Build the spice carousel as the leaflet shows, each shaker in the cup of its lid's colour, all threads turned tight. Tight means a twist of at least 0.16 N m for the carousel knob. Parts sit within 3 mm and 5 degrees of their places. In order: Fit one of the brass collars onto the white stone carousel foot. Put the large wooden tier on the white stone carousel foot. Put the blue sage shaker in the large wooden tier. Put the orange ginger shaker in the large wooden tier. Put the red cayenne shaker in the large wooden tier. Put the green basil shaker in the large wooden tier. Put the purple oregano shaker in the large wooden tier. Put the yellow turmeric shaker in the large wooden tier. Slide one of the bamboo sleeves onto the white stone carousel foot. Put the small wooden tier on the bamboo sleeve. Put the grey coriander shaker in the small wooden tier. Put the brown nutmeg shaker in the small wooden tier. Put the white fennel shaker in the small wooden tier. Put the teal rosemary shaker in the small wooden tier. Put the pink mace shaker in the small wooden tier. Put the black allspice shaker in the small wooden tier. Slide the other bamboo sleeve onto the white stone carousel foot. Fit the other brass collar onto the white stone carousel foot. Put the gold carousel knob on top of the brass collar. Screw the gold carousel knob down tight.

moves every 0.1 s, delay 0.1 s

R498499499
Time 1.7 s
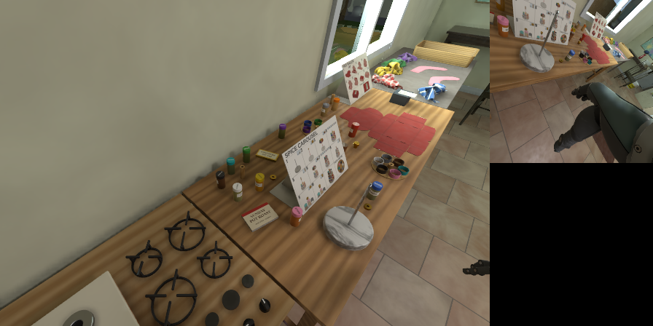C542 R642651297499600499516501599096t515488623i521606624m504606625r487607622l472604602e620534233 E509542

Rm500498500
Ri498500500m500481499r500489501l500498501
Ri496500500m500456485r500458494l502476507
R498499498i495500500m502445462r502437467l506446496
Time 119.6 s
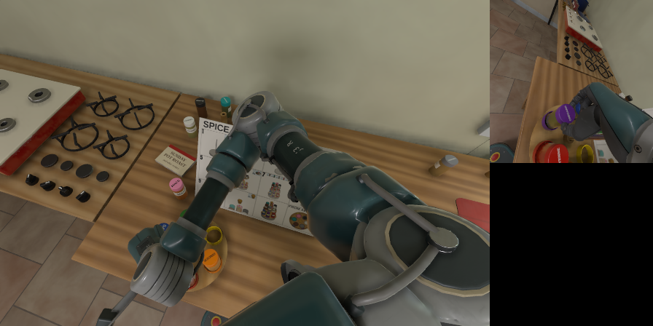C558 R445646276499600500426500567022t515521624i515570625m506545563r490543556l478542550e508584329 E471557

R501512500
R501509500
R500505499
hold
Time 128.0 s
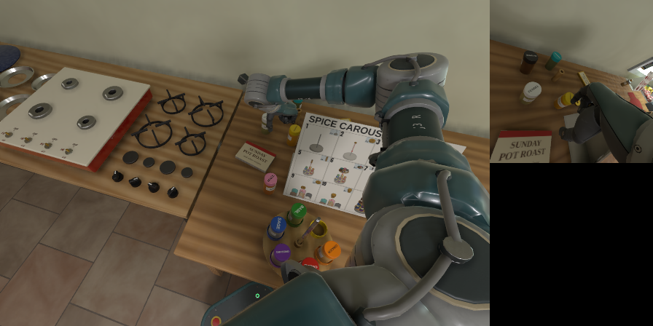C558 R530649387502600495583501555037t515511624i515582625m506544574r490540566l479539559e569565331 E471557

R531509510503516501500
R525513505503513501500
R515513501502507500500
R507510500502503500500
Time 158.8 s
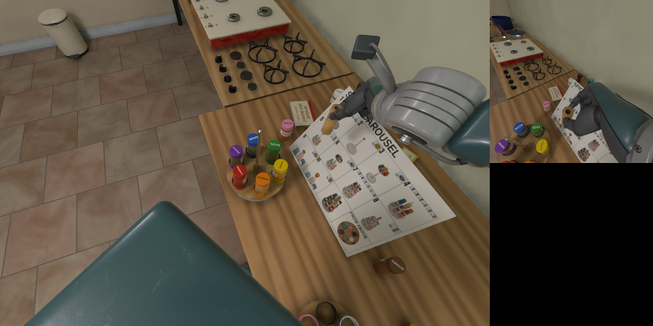C560 R548590335463588529562500578009t516531624i515565625m507545563r490543556l478542551e611549242 E540560

hold
hold
R496500502
hold
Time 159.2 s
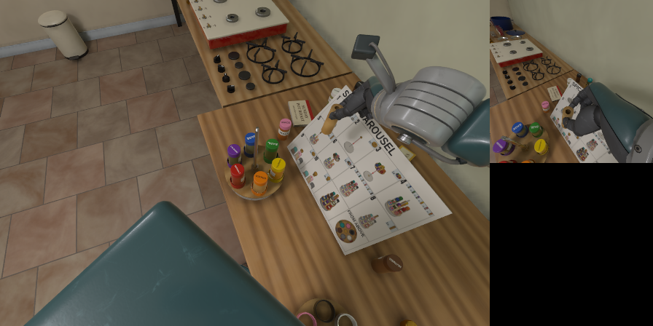C560 R548590335463588529562500578009t516531624i515565625m507545563r490543556l478542551e610549243 E540560

hold
hold
hold
E488502
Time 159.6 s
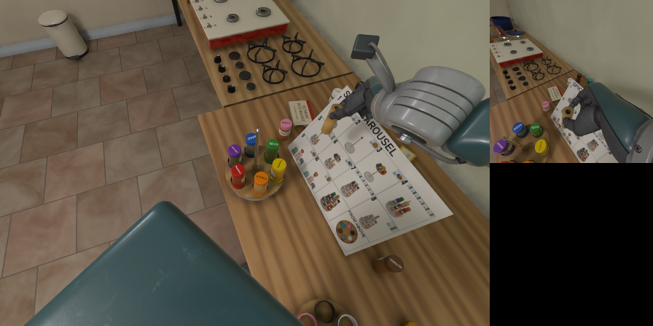C560 R548590335463588529562500578009t516531624i515565625m507545563r490543556l478542551e610549243 E540560

E462504
E428507
E396510
E372513
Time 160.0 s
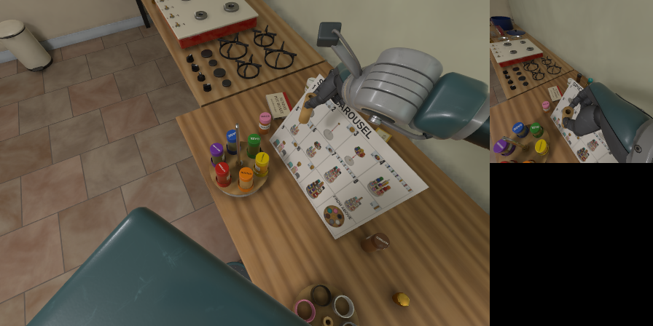C561 R529590342458588522547500588009t516531624i515565625m507545563r490543556l478542551e606548263 E530561

E361514
E363514
E381512
E410509
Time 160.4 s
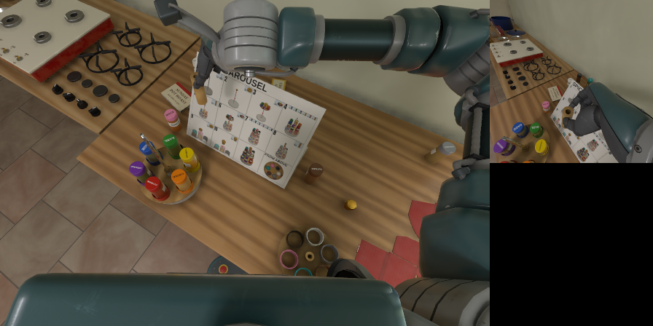C565 R466589343453588496492500600009t516531624i515565625m507545563r490543556l478542551e574548318 E497564

E446505
hold
hold
hold
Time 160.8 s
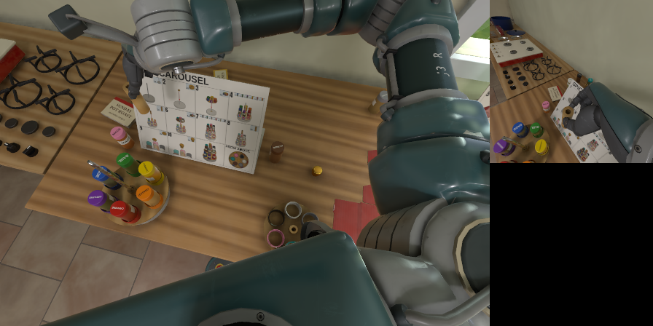C566 R441589332455588485468500595009t516531624i515565625m507545563r490543556l478542551e552547334 E483566

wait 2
Rt500514495
R498499497
R495495493500498500500
R489491488500496500500
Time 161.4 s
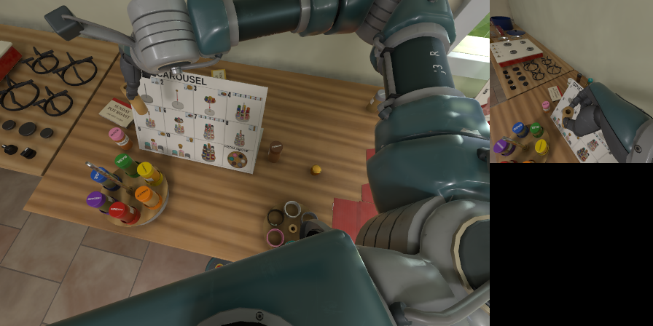C566 R441589331455588485467500595009t515531624i515565625m507545563r490543556l478542551e551547334 E483566

R481492479500492500500
R474496470500490500500
R469498465500488500500
R468498464501487500500
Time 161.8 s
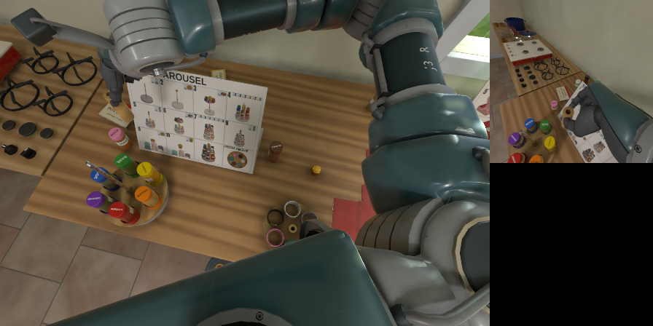C566 R434586323457588480458500591009t515531624i515565625m507545563r490543556l478542551e544546335 E483566

R470498466501488500500
R474499470500489500500
R482504478500492500500t502514496
R490509487500496500500
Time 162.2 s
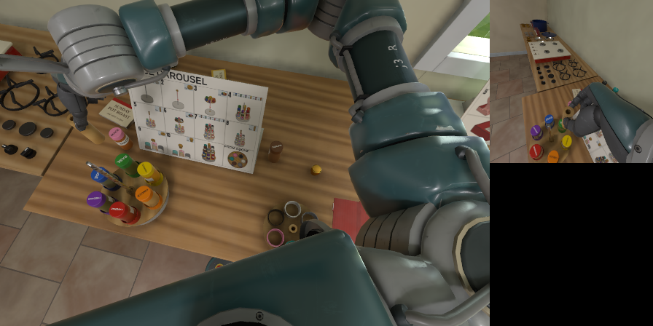C566 R422586309462588473443500582009t515531624i515565625m507545563r490543556l478542551e531545335 E483566

R495510494
R498508497
R499505498
hold
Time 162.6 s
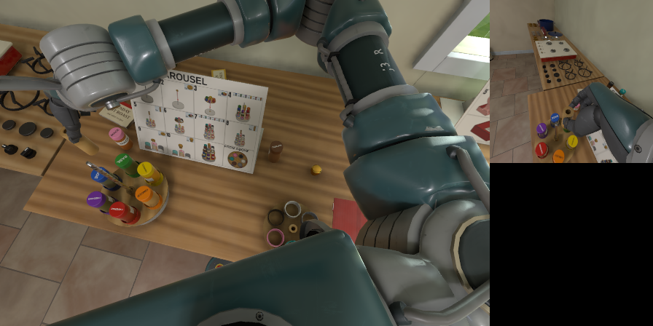C566 R419589306463588472440500580009t515531624i515565625m507545563r490543556l478542551e528548335 E483566

hold
R498500498
R491502492
R484505486
